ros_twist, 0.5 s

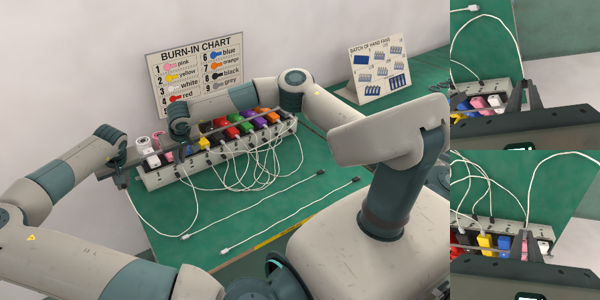R 731 112 954, 38 0 -92, 1 100 0, 12. L 701 321 969, 39 1 -92, -2 100 0, 16. Base. Camera -98 348 1657, 70 -36 -62, -49 -87 -5

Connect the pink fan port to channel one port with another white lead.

right_twist: {linear: {x: 0.041, y: 0.002, z: -0.030}, angular: {x: 0.00, y: 0.00, z: 0.00}}
right_gripper: {position: 0.000}
left_twist: {linear: {x: 0.011, y: 0.002, z: 0.000}, angular: {x: 0.00, y: 0.00, z: -0.01}}
left_gripper: {position: 0.000}
cmd_vel: {linear: {x: 0.000, y: 0.000}, angular: {z: 0.000}}
